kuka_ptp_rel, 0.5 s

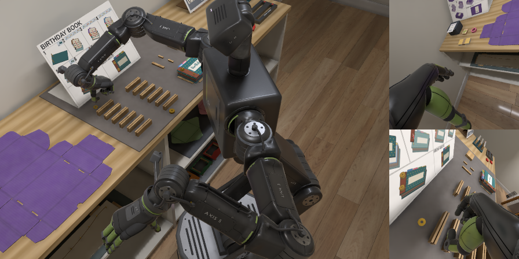R joints 98 44 -120 79 -87 104 -13, 462 -384 880, -1 0 -100, -71 -71 0, 18, tips 17 24 106, 17 70 108, 6 43 74, -10 40 66, -21 39 60. L joints 88 88 -59 119 85 -83 31, 402 390 1098, 0 0 -100, -100 0 0, 96, tips 15 12 123, 21 -106 124, 4 -106 125, -13 -107 122, -28 -104 102. Torso joints 397. Base. Camera 351 907 1990, -14 -67 -73, -97 22 -2

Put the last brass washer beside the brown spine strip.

R: PTP_REL {A1 -6.12, A2 -5.63, A3 -0.30, A4 -16.13, A5 -2.45, A6 -4.41, A7 -10.45}
L: PTP_REL {A1 0.04, A2 0.14, A3 0.04, A4 0.13, A5 0.08, A6 0.00, A7 0.01}
